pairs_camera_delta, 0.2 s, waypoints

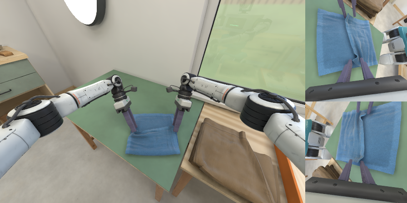R 121 141 591, -21 95 23, 1 -24 97, 32. L -99 141 591, 35 91 22, 0 24 -97, 32. Base. Head 0 41. Camera 531, 0 -75 -66

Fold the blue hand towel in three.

R: position x=+0 y=-9 z=+3 rotation rx=+2.3 ry=+0.0 rz=+0.0 grip=+2 | L: position x=-2 y=-9 z=+3 rotation rx=+2.3 ry=-0.5 rz=+1.2 grip=+2 | base forward=+0 left=+0 turn_left=+0.0
